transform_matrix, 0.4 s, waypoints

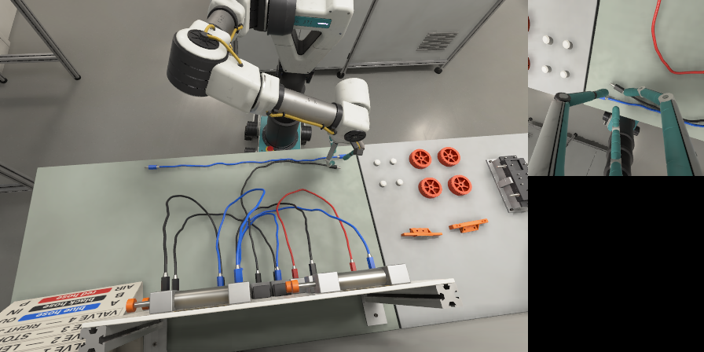R 373 141 77, 2 18 -98, -12 -98 -18, 35, tips 0 -23 200, 21 12 200, -21 12 200. Base. Camera 797 -125 904, -38 3 -93, -6 100 6
matrix: 0.992 -0.123 0.021 0.373 -0.125 -0.976 0.180 0.141 -0.002 -0.182 -0.983 0.077; gripper: 0.035; thumb: 0.000 -0.023 0.200; index: 0.021 0.012 0.200; middle: -0.021 0.012 0.200
base: 0.000 0.000 0.000

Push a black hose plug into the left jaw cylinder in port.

matrix: 0.992 -0.128 0.021 0.375 -0.130 -0.974 0.185 0.133 -0.003 -0.186 -0.983 0.040; gripper: 0.015; thumb: 0.000 -0.012 0.197; index: 0.008 0.005 0.197; middle: -0.010 0.005 0.197
